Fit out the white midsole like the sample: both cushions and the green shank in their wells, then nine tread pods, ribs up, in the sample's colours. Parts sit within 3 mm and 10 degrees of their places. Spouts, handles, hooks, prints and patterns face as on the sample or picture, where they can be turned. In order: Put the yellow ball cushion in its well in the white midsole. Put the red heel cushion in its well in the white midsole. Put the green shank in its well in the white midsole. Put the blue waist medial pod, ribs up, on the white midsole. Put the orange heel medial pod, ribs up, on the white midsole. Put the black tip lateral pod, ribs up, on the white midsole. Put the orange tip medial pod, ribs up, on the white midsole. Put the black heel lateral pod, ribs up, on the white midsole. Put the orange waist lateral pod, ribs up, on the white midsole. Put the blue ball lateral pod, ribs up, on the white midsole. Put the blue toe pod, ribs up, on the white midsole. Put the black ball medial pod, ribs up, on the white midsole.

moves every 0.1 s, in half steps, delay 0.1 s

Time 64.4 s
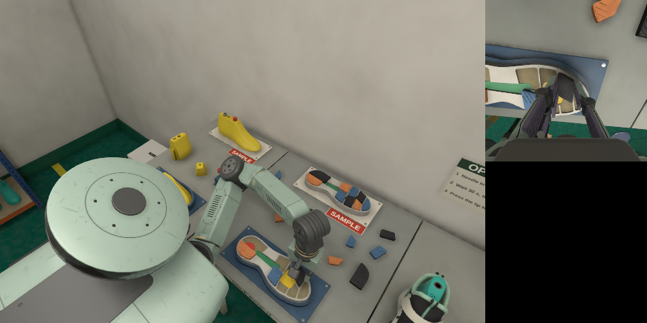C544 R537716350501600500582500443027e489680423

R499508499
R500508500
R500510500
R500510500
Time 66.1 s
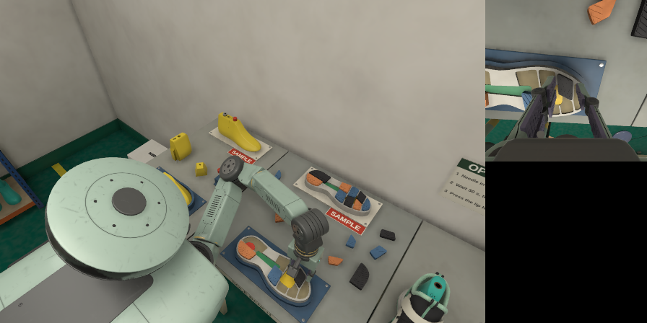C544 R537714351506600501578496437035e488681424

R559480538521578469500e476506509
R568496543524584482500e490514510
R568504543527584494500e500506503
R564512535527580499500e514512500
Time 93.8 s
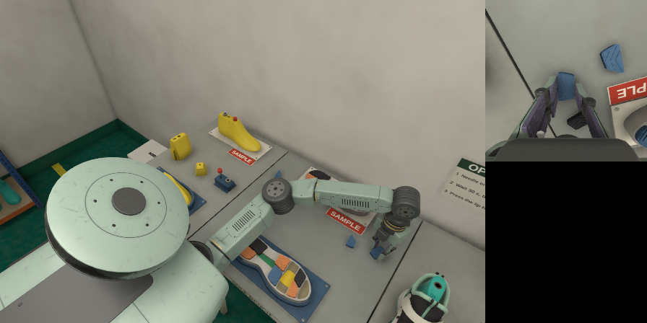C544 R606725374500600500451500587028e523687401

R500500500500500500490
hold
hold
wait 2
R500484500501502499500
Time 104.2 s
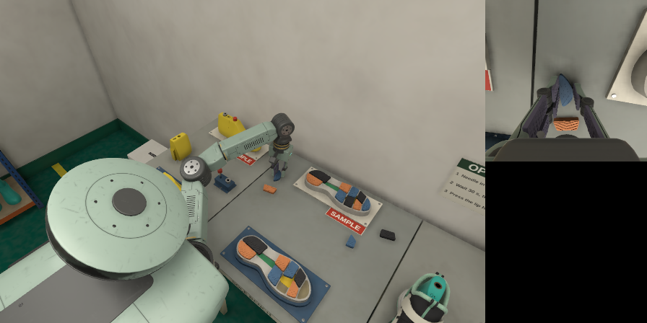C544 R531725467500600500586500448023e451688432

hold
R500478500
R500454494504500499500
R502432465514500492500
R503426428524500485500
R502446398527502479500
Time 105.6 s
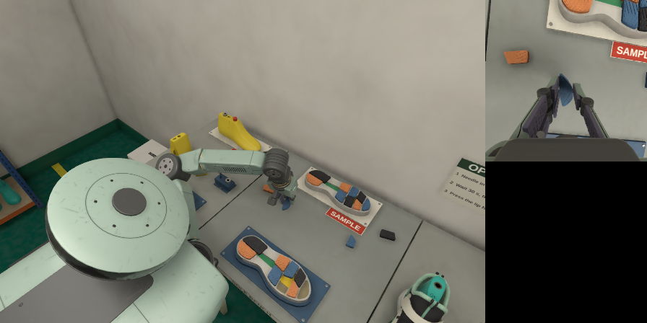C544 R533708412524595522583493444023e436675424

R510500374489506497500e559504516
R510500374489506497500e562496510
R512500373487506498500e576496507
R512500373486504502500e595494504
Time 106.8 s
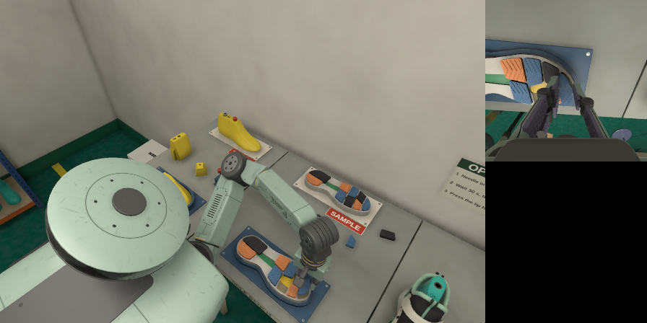C544 R539713342501600500580500439023e492670417

R500504500
hold
hold
R500502500
R501506499
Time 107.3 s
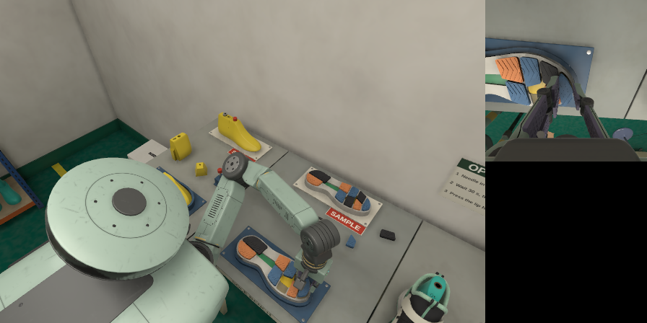C544 R539714342500600500579500439023e492671417

R501510499
R500510500
R500508500
R500506500500500500510
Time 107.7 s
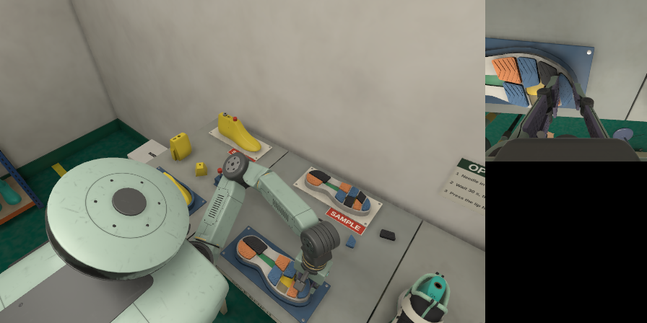C544 R539716342500600500579500439023e493672417

R500504500500500500507
hold
hold
R499500501
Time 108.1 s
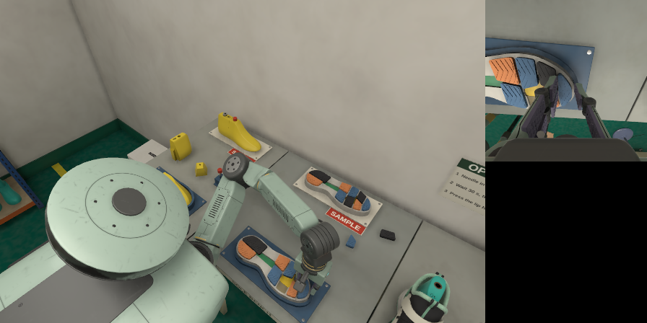C544 R540717341500600500579500439030e493672417

R499494501
R499488501
R500490500
hold
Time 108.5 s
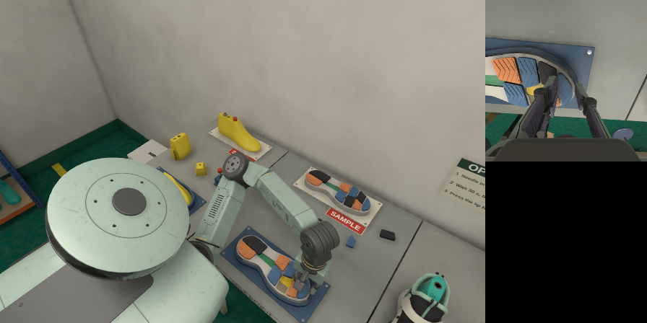C544 R539716342500600500579500439030e492671417

hold
R500500500500500500479
hold
hold
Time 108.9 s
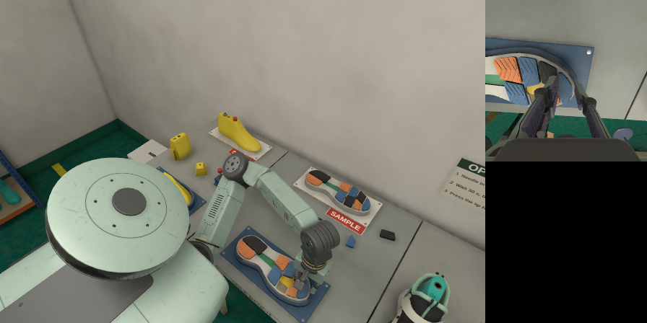C544 R539715342500600500579500439024e492671417

hold
hold
hold
hold
R496506496e507506499
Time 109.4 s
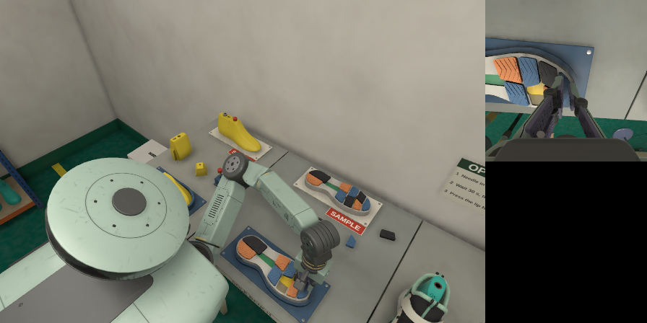C544 R539715342500600500579500439009e492671417

R495512491e516516502
R496514493e518524505
R499514499e515524505
R499518499e511520503
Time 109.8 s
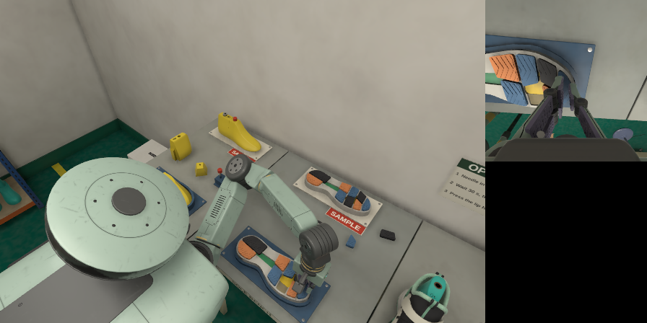C544 R539717341500600500579500439009e495674418

R499520499
hold
hold
hold
R499522499
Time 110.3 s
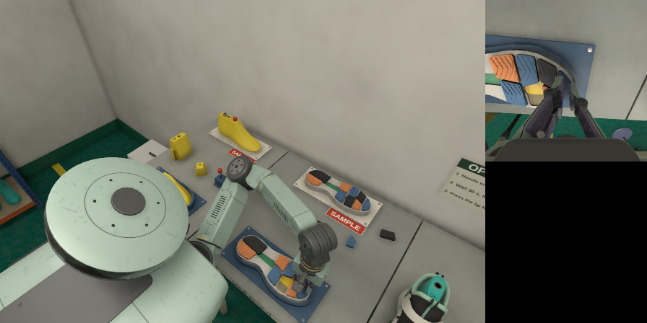C544 R539717341501600499579499439009e496676418

R499526499
R499528499
R500530497
hold
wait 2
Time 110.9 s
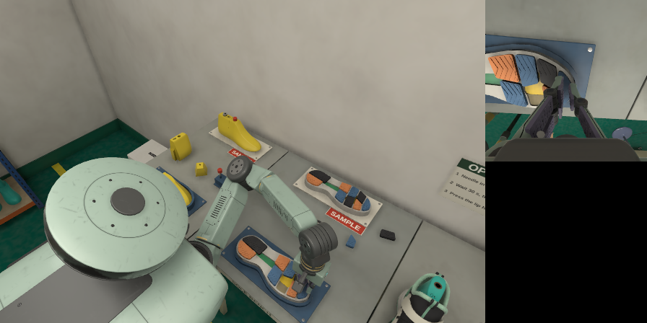C544 R539717341500600499579499439009e496677418

R499508499
R506484503503496494500
R535462522500480483500
R565450545499462470534
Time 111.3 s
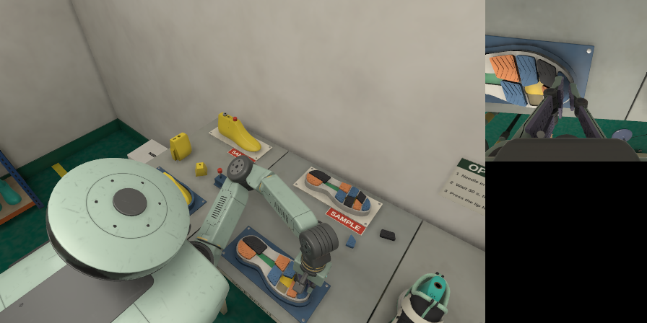C544 R542714342505600500583496444009e494674418

R586462561495446463500
R596480566492434463500e476514518
R599494566488430470500e497524514
R603500568486428477500e504512504
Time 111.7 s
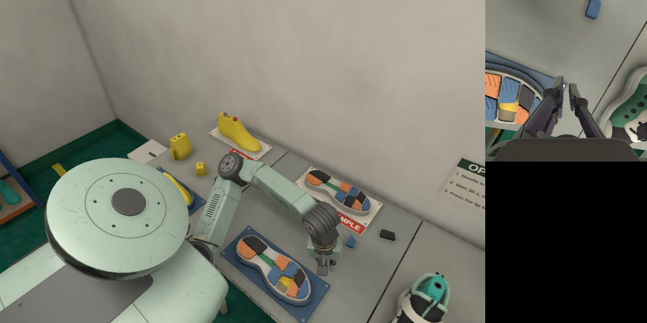C544 R558708354526596502594475479011e488674420

R603500570485428484500e517510498
R603500568482430490500e540526495
R606502568480430491500e546522490
R606504568480430491500e541510483
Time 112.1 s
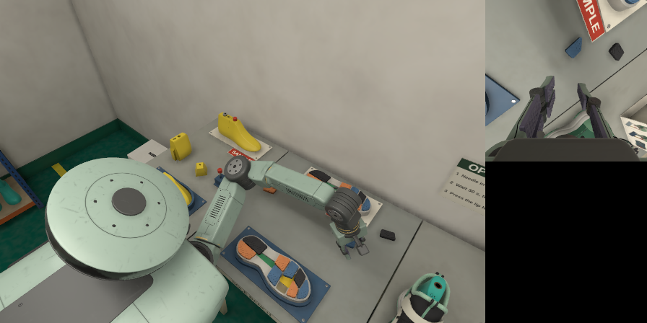C544 R583708370533594506586467538043e496679419

R603504568480430491500e543504478
R600506565479432492500
R593512560479434492500
R582516554480438491500
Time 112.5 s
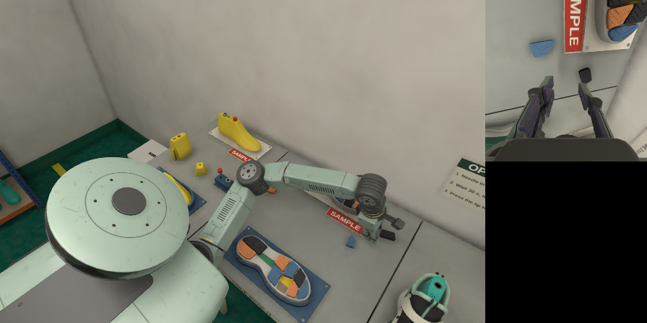C544 R602709382534594508560472575043e503679415

R556514535488454490500
R531510518493472490500
R513506507497488494500
hold
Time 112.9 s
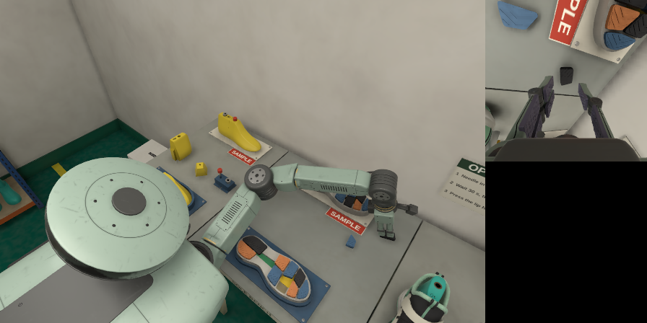C544 R613712389536593510533477592043e509681412

hold
hold
R508508503497500511496
R518516505492498527500
R527528505489500535500
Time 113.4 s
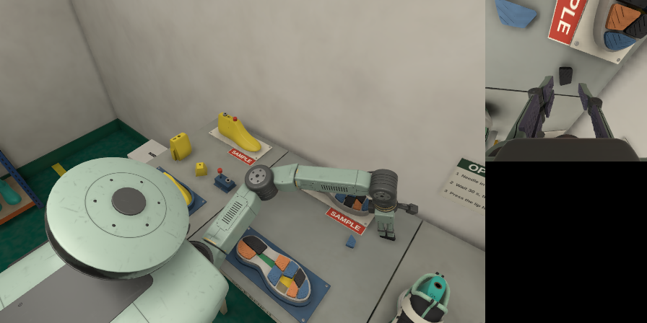C544 R613712389534594509534479592042e511681411

R527536508491500537500
R521540508491500534500
R514538503492500530500
R507532502497500517500
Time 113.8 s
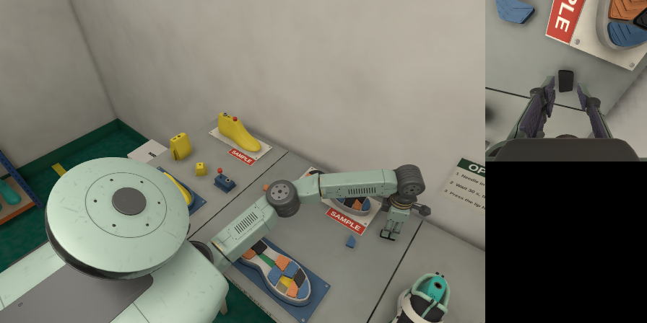C544 R619719391508600502537496593039e528684394

R501524499500500506500
R500512503
R501508501501498499484
hold
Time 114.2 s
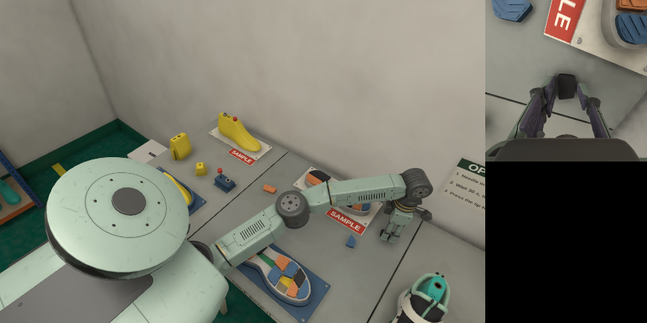C544 R619724391500600500537500593039e532687388

R500500500500500500500
hold
hold
hold
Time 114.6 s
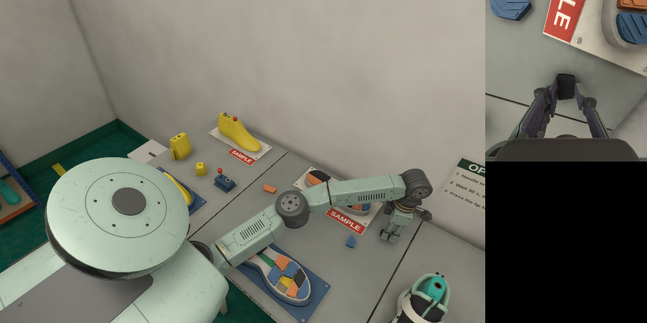C544 R620725391500600500537500593029e532687388

hold
R500500500500500500490
hold
hold
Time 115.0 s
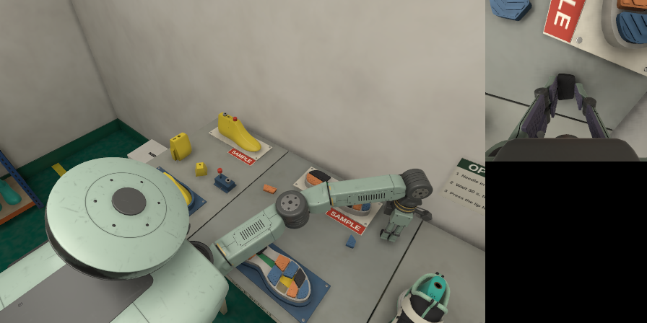C544 R620725391500600500537500593029e532687388

hold
hold
R500480500
R497460497500498497500
R483450491502494490500
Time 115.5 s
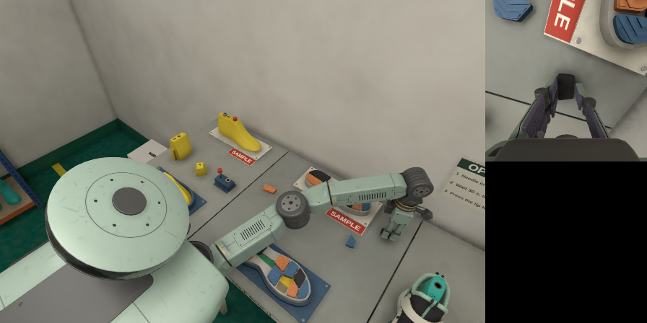C544 R620722391500600500537500593028e533687387

R468452487505488485500
R458454482503486480500
R448460475503482477500
R434474469501476475500
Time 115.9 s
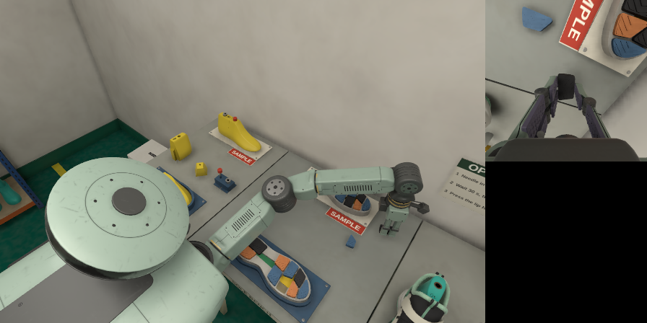C544 R611711386515599505526492596028e518679403

R423482466499472473500
R412488460495468474500e402490566
R398494451491464479500e410500556
R388500446488462487500e432520548
